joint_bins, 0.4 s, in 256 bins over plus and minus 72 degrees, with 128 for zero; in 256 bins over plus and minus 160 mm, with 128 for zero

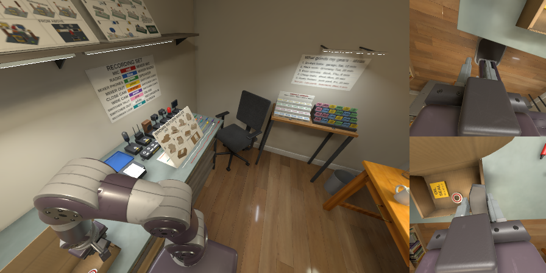R joints -19 8 41 106 -31 10 49, 421 -88 123, 29 0 -96, 0 -100 0, 43. L joints 7 -9 46 119 0 24 -7, 296 220 136, -1 0 -100, 0 -100 0, 30. Torso joints 770. Base. Head -72 40. Camera -31 -79 796, 24 -73 -64, -95 -31 0

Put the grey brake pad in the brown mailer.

128 128 128 128 128 128 128 90 128 128 128 128 128 128 128 82 128 138 139 121 128 128
